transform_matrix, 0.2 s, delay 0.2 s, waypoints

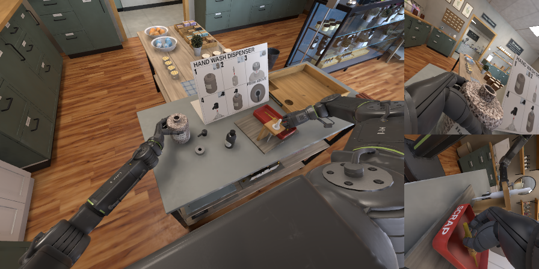R 384 -590 898, 50 2 -87, -4 100 0, 8, tips 13 29 105, 19 50 105, 6 49 104, -8 36 47, -18 35 43. L 561 -108 958, 20 -94 -26, -98 -21 0, 81, tips 13 14 101, 18 -88 104, 4 -87 106, -11 -85 103, -23 -83 88. Base. Head -25 54. Camera 119 -33 1481, 53 -25 -81, -42 -91 0
right matrix: -0.865 -0.037 0.500 0.384 -0.032 0.999 0.019 -0.590 -0.501 0.000 -0.866 0.898; gripper: 0.008; thumb: 0.013 0.029 0.105; index: 0.019 0.050 0.105; middle: 0.006 0.049 0.104; ring: -0.008 0.036 0.047; little: -0.018 0.035 0.043
left matrix: 0.053 -0.978 0.199 0.561 -0.256 -0.206 -0.944 -0.108 0.965 -0.001 -0.262 0.958; gripper: 0.081; thumb: 0.013 0.014 0.101; index: 0.018 -0.088 0.104; middle: 0.004 -0.087 0.106; ring: -0.011 -0.085 0.103; little: -0.023 -0.083 0.088
base: 0.000 0.000 0.000
head: -0.435 0.943

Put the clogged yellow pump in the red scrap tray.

right matrix: -0.866 -0.044 0.498 0.384 -0.039 0.999 0.020 -0.590 -0.498 -0.003 -0.867 0.894; thumb: 0.013 0.028 0.105; index: 0.019 0.051 0.105; middle: 0.006 0.050 0.104
left matrix: 0.052 -0.979 0.196 0.561 -0.269 -0.203 -0.941 -0.109 0.962 -0.004 -0.274 0.957; gripper: 0.074; thumb: 0.012 0.003 0.103; index: 0.017 -0.076 0.107; middle: 0.004 -0.085 0.106; ring: -0.011 -0.082 0.104; little: -0.024 -0.085 0.088
